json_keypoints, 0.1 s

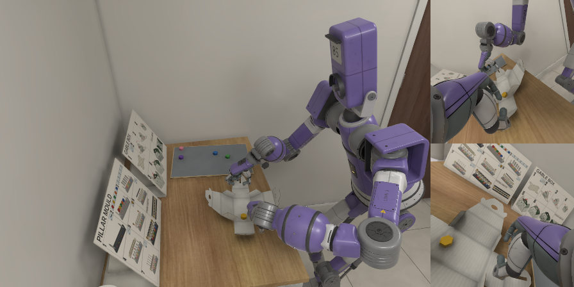R 478 -124 76, 0 1 -100, 99 -17 0, 20, tips 17 22 106, 17 71 108, 6 44 74, -10 40 66. L 457 140 117, -1 -14 -99, 4 99 -14, 10, tips 18 -29 106, 18 -65 108, 6 -43 74, -10 -40 66. Base. Camera 690 869 948, -10 -84 -54, -99 13 -3
{"right": {"points": [477.4, -124.9, 195.7, 458.0, -120.5, 75.7, 497.5, -127.3, 75.8], "thumb": [16.5, 22.4, 106.4], "index": [17.0, 71.2, 107.6], "middle": [6.4, 43.8, 73.9], "ring": [-9.9, 40.1, 66.0]}, "left": {"points": [457.8, 157.4, 235.6, 457.6, 155.1, 114.7, 456.5, 125.1, 119.1], "thumb": [17.7, -29.0, 106.4], "index": [17.6, -65.2, 107.7], "middle": [6.4, -43.3, 74.1], "ring": [-9.9, -40.2, 65.9]}, "base": [0.0, 0.0, 0.000]}

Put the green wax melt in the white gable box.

{"right": {"points": [476.2, -179.3, 197.7, 457.6, -175.4, 77.6, 496.6, -183.1, 77.9], "thumb": [16.4, 22.3, 106.4], "index": [17.0, 71.2, 107.5], "middle": [6.4, 43.3, 73.5], "ring": [-10.0, 40.1, 66.1]}, "left": {"points": [457.7, 157.2, 235.7, 457.6, 155.1, 114.8, 456.5, 124.9, 119.1], "thumb": [17.8, -28.9, 106.4], "index": [17.5, -65.0, 107.6], "middle": [6.4, -43.4, 74.3], "ring": [-9.9, -40.2, 66.0]}, "base": [-0.2, 0.1, 0.000]}
